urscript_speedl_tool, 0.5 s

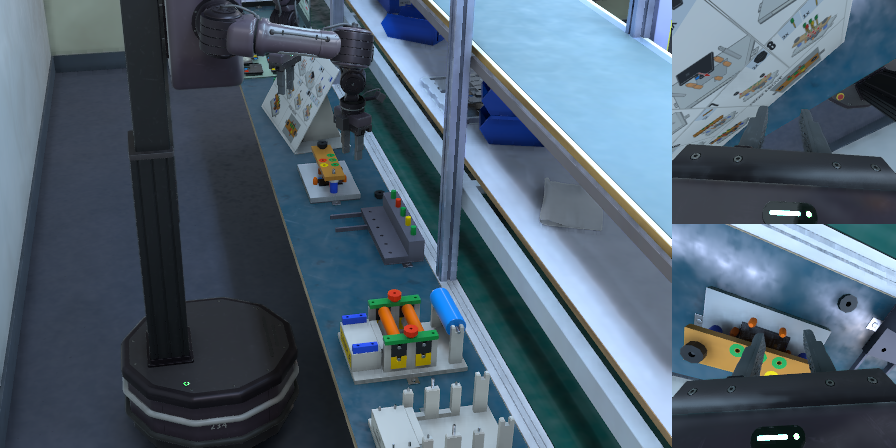R 42 1136 2497, -1 100 0, 60 0 -80, 45. L -152 1080 2836, 0 100 0, -48 0 -88, 37. Base. Camera 1238, 0 48 88, 100 0 0

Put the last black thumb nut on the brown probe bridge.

speedl(in_tool([0.021, 0.186, 0.083, 0.00, 0.00, 0.18]), a=5) # right
rq_move(150) # right
speedl(in_tool([0.000, 0.000, 0.000, 0.00, 0.00, 0.00]), a=5) # left
rq_move(168) # left
set_base([0.000, 0.000, 0.000])
